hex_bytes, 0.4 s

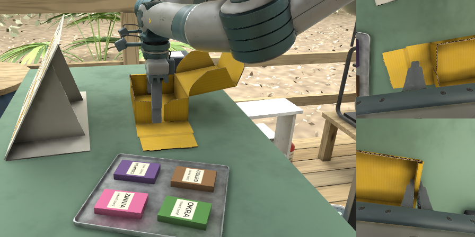R -88 409 1119, 0 100 1, -18 -1 98, 9. L -52 390 842, 0 100 0, -16 0 99, 0. Base. Camera 434, 1 42 91, 100 -1 0

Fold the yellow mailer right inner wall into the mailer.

8007F97FD800800800F7874E3D48B0800800800FFF800800800
